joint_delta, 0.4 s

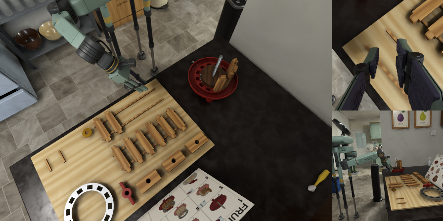R joints 86 88 -76 95 -65 79 -46, 720 -220 892, 34 48 -81, 82 -57 1, 25. Torso joints 589. Base. Camera 1126 -355 1551, -34 22 -91, 53 85 0

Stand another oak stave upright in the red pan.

R692372488578409281626500 B500500500
